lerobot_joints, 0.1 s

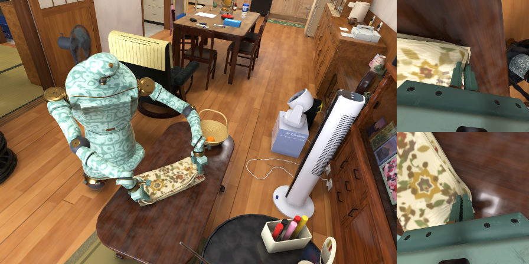R joints 95 -8 -71 34 99 -74 -22, 722 86 518, 5 45 -89, 97 -22 -6, 3. L joints 66 55 -38 87 85 -95 -36, 660 425 525, 22 2 -97, 97 11 22, 7. Torso joints 12. Camera 1501 -81 1598, -69 38 -62, 42 90 9
{"right_j1.pos": 95.3, "right_j2.pos": -7.7, "right_j3.pos": -71.1, "right_j4.pos": 34.4, "right_j5.pos": 99.4, "right_j6.pos": -73.7, "right_j7.pos": -22.1, "right_grip.pos": 3, "left_j1.pos": 65.8, "left_j2.pos": 54.7, "left_j3.pos": -38.4, "left_j4.pos": 86.9, "left_j5.pos": 84.8, "left_j6.pos": -94.6, "left_j7.pos": -36.2, "left_grip.pos": 6, "t1.pos": 12.0}

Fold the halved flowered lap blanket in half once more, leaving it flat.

{"right_j1.pos": 97.7, "right_j2.pos": -4.2, "right_j3.pos": -74.1, "right_j4.pos": 44.3, "right_j5.pos": 98.5, "right_j6.pos": -76.8, "right_j7.pos": -12.5, "right_grip.pos": 0, "left_j1.pos": 67.3, "left_j2.pos": 56.7, "left_j3.pos": -38.1, "left_j4.pos": 89.9, "left_j5.pos": 88.0, "left_j6.pos": -98.0, "left_j7.pos": -33.5, "left_grip.pos": 6, "t1.pos": 12.4}
